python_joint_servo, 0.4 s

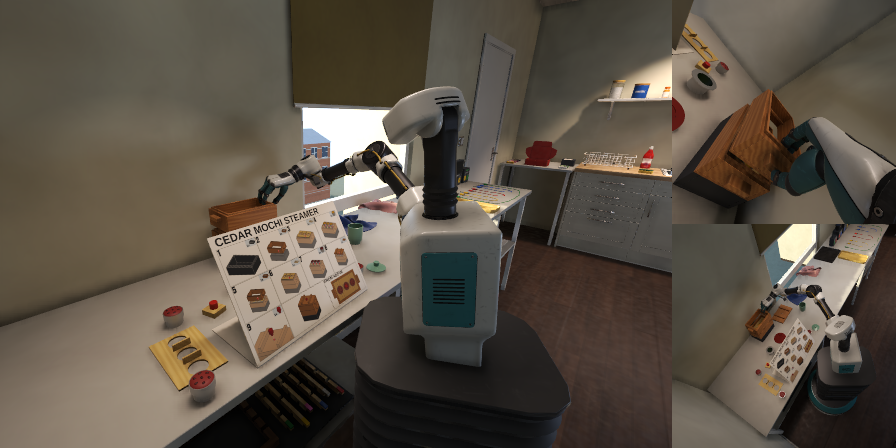R joints -34 126 66 30 56 58, 612 -451 1075, 48 15 -87, 48 78 40, 28, tips 15 27 125, 21 68 128, 3 71 129, -10 41 66, -21 39 59. Torso joints 248. Base. Camera 115 604 1399, 20 -92 -34, -98 -22 1
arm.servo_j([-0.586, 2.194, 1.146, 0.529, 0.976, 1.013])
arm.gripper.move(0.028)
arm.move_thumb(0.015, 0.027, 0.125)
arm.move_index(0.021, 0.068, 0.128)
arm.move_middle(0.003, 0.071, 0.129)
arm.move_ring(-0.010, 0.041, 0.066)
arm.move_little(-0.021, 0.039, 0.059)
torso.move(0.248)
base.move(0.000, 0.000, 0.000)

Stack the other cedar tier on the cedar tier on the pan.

arm.servo_j([-0.622, 2.160, 1.162, 0.611, 0.994, 0.937])
arm.gripper.move(0.013)
arm.move_thumb(0.016, 0.041, 0.122)
arm.move_index(0.021, 0.061, 0.126)
arm.move_middle(0.003, 0.065, 0.127)
